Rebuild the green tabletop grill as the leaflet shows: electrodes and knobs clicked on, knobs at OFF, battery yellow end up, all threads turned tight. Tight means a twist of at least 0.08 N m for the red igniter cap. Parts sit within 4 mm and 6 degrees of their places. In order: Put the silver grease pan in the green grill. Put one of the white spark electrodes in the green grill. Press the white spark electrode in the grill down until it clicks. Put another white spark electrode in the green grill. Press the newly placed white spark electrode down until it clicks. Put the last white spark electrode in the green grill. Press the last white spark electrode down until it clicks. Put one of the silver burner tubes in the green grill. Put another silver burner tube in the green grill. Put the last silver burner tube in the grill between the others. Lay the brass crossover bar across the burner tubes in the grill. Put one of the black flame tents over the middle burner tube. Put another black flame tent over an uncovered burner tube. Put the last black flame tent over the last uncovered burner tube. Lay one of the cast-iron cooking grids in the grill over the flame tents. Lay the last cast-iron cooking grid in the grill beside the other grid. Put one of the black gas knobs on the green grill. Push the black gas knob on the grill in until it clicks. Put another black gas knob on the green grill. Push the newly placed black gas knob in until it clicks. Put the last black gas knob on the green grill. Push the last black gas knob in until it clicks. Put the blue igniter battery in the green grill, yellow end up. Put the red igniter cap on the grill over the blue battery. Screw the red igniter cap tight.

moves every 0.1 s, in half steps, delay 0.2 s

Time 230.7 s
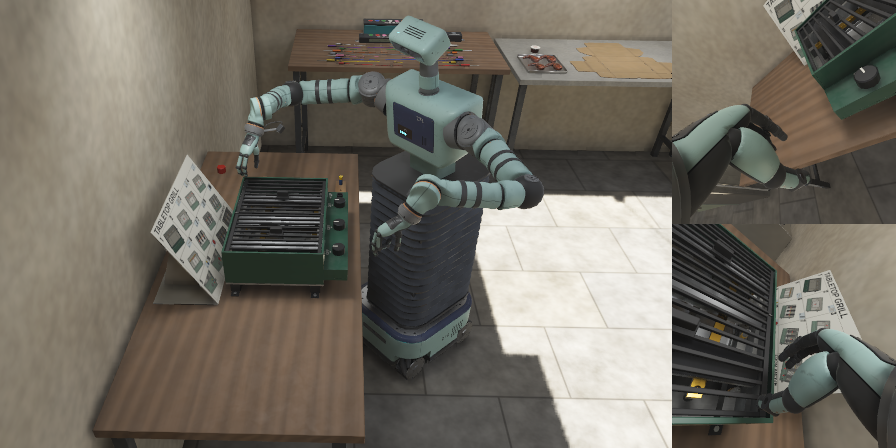C536 R432742654500600500449500414049t513509605i518570605m503570605e463713744 L536742549500600500594500534031t513491605i512431606m505464562e631706569

hold
Lt499500500i500499500m500500501
Lt499504500i501494500m499499510
Lt499511500i503487500m498491527
Lt500517499i505483499m498467540
Lt500516498i504486498m499450532
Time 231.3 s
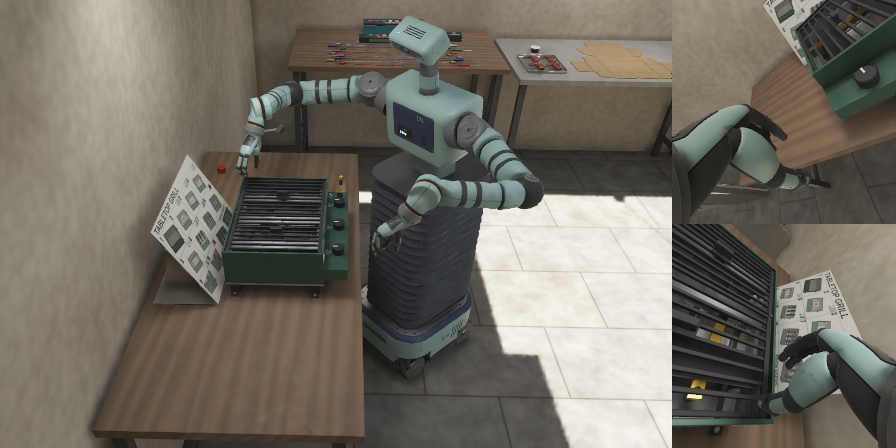C536 R432742654500600500449500414049t513509605i518570605m503570605e463713744 L536742549500600500594500534032t513491605i513430606m505464564e631706569

Li503492498m500461516
Lm501474503
Lm500489500
hold
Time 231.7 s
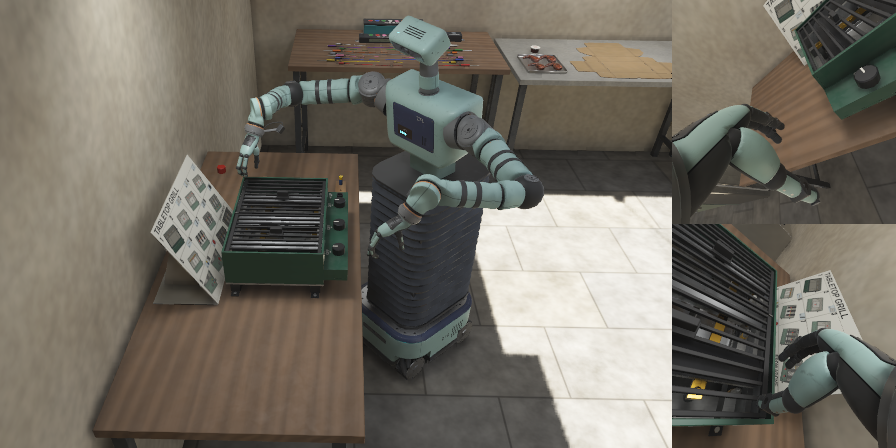C536 R432742654500600500449500414049t513509605i518570605m503570605e463713744 L536742549500600500594500534079t512509604i517412604m503422605e631706569

hold
B500500494
B501499481
B503498464
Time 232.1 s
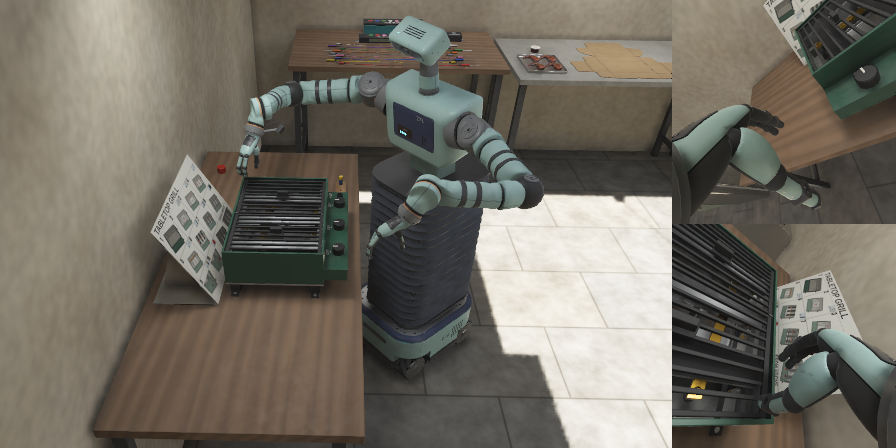C536 R432742654500600500449500414049t513509605i518570605m503570605e463713744 L536742549500600500594500534081t512510603i518411604m503411605e631706569

B504497450
B505497440
B505497435
B505496435
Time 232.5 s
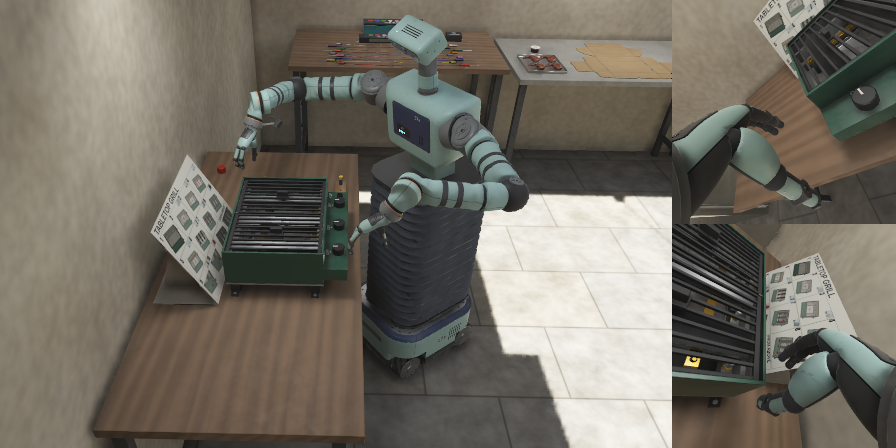C536 R427741670500600500441500419049t513509605i518570605m503570605e467713756 L520742554499600500597501524081t512510603i518411604m503411605e616706565

B504496441
B503497450
R504496501 B502499464
B502499481
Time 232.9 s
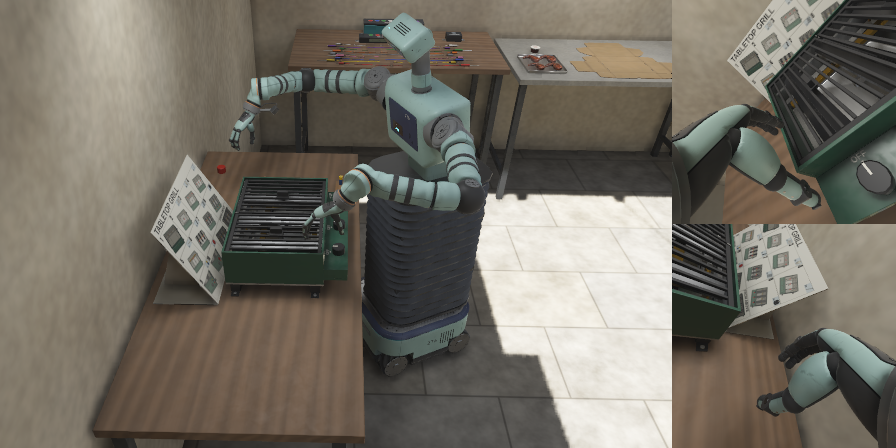C536 R421742701500600500427500432049t513509605i518570605m503570605e477713779 L491742571500600500600500505081t512510603i518411604m503411605e587706563

hold
hold
hold
hold
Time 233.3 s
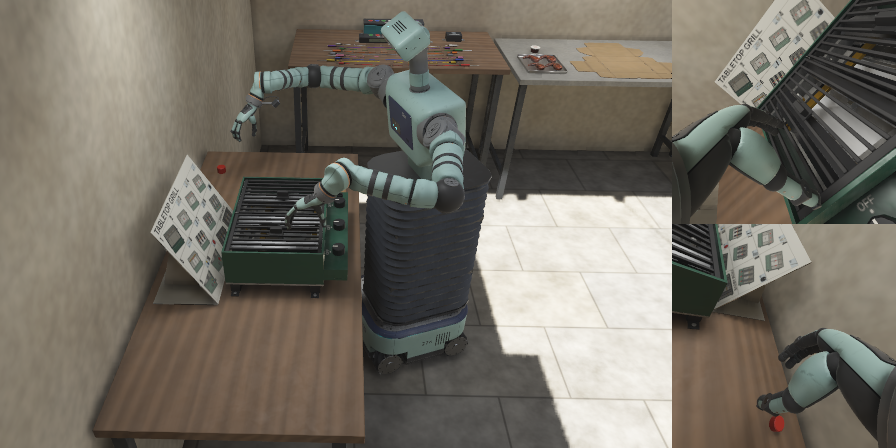C536 R421742713500600500422500437049t513509605i518570605m503570605e482713787 L481742578500600500600500498081t512510603i518411604m503411605e577706563

hold
hold
hold
hold
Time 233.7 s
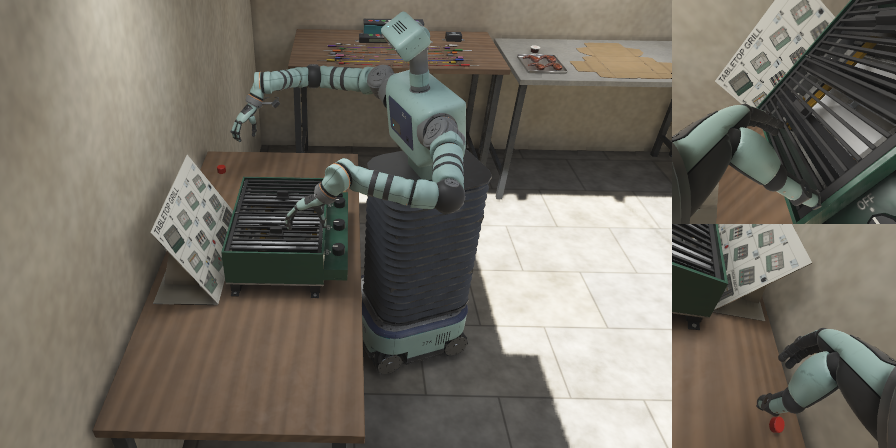C536 R421742713500600500422500437049t513509605i518570605m503570605e482713786 L481742578500600500600500498081t512510603i518411604m503411605e577706563

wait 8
L503498505500502500500t500498501i500501501
L508498528500510500500t500489502i500511502m500506500
L514500556500518500500t500483501i500516501m500511500
L519502580500526500500t500486501m500512500
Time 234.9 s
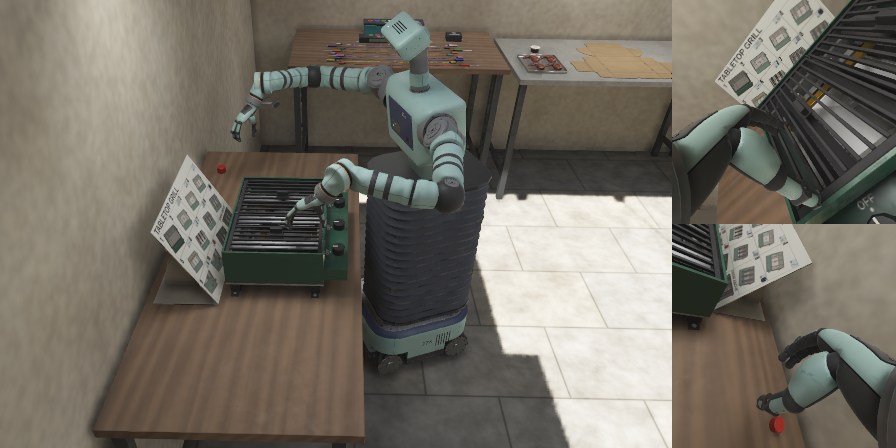C536 R421742713500600500422500437049t513509605i518570605m503570605e482713786 L481742578500600500600500498081t512510603i518411604m503411605e577706563

L521504597500532500500t500490500i500509500m500512500
L522504603500536500500t500490500i500510500m500512500
L523504606500538500500t500488500i500512500m500512500
L523506606502536498500t500489500i500511500m500512500
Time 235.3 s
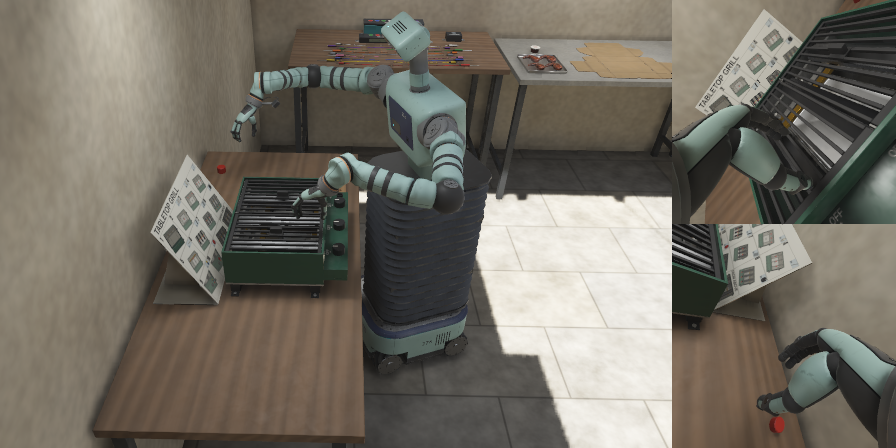C536 R421742713500600500422500437049t513509605i518570605m503570605e482713786 L485743594500600500598500479057t513494605i518427605m503423605e576708563

L523506606502536498500t500495500i500505500m500510500
L523504606502536500500t500497500i500504500m500505500
L523506606500536500500t500498499i500503499m500501499
L524504604500538500500t501489497i500509498m500503499
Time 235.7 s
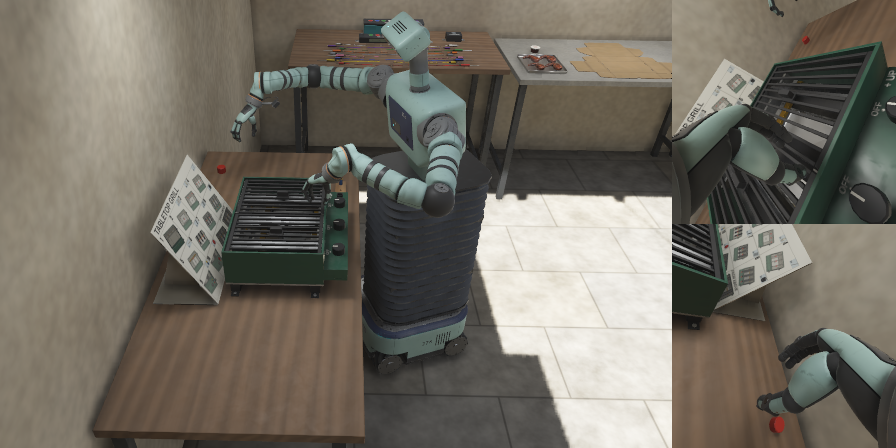C536 R421742713500600500422500437049t513509605i518570605m503570605e482713786 L489745617500600500588500453032t512483605i518439606m503438606e570711565

L524504604502538498500t500497500i500502500m500502500
L524508604502536498500t501492498i500505499m500504499
L522514603500534500500t500504501i500496501m500500501
L522520601500534500500e432538548
